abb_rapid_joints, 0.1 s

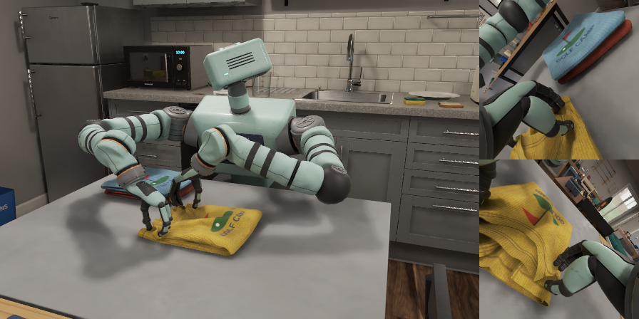R joints 107 48 -68 79 128 -73 -9, 639 -22 826, 0 0 -100, 18 98 0, 28, tips 12 19 104, 18 59 105, 3 60 105. L joints 92 45 -49 113 111 -87 25, 485 -22 825, 0 0 -100, -9 100 0, 28, tips 13 -19 104, 18 -60 105, 4 -60 105. Torso joints 68. Base. Camera 1373 455 1242, -90 -33 -28, -35 94 0
T_ROB_R: MoveAbsJ [107.0,48.3,-68.1,78.8,128.2,-72.8,-8.9], vmax, fine, tool0;
T_ROB_R: g_MoveTo 28.0;
T_ROB_R: Set_thumb [12.5,18.9,104.2];
T_ROB_R: Set_index [17.7,59.4,104.9];
T_ROB_R: Set_middle [3.1,59.7,105.2];
T_ROB_L: MoveAbsJ [92.0,44.7,-48.6,113.2,111.2,-86.7,25.0], vmax, fine, tool0;
T_ROB_L: g_MoveTo 28.4;
T_ROB_L: Set_thumb [12.7,-18.8,104.2];
T_ROB_L: Set_index [17.9,-59.7,104.9];
T_ROB_L: Set_middle [3.7,-59.9,105.0];
Set_torso [68.0];
Set_base [0.0,0.0,0.0];

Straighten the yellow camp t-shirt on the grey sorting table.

T_ROB_R: MoveAbsJ [106.8,48.3,-68.1,78.7,128.1,-72.7,-9.0], vmax, fine, tool0;
T_ROB_R: g_MoveTo 18.6;
T_ROB_R: Set_thumb [12.5,23.9,104.2];
T_ROB_R: Set_index [17.7,55.4,104.9];
T_ROB_R: Set_middle [3.1,54.7,105.2];
T_ROB_L: MoveAbsJ [91.8,44.6,-48.6,113.1,110.9,-86.6,24.9], vmax, fine, tool0;
T_ROB_L: g_MoveTo 19.9;
T_ROB_L: Set_thumb [12.7,-22.8,104.1];
T_ROB_L: Set_index [17.9,-55.8,104.9];
T_ROB_L: Set_middle [3.7,-54.9,105.0];
Set_base [0.0,-0.2,0.0];
